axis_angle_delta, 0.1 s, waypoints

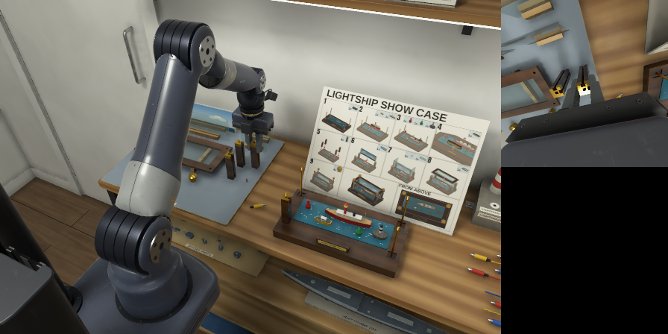R 586 33 99, 0 0 -100, 1 -100 0, 20. Base. Camera -265 -458 877, 65 39 -66, 47 -88 -6

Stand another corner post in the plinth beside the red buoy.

position: 0.0 0.0 0.8; rotation: -0.08 0.13 0.99 0.8; gripper: 0.0
base: 0.0 0.0 0.0
